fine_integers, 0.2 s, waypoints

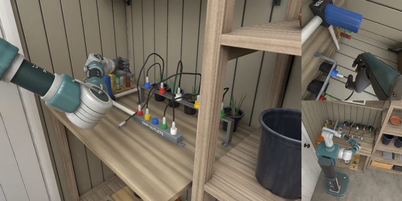R 671 83 169, 86 -33 -38, 36 93 2, 15, tips 17 26 106, 17 68 108, 6 43 75, -10 41 66, -22 39 59. Base. Camera 112 -748 480, 57 71 -41, 78 -63 -2
67115,8297,16948,3742,19318,-2264,1483,1726,2573,10617,1744,6762,10752,649,4349,7465,-1018,4063,6594,-2167,3894,5941,0,0,0

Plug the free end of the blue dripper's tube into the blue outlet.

57927,5767,14325,1784,22930,-652,1508,1723,2583,10615,1706,6758,10746,649,4353,7478,-1020,4072,6577,-2114,3891,5848,1,-5,1
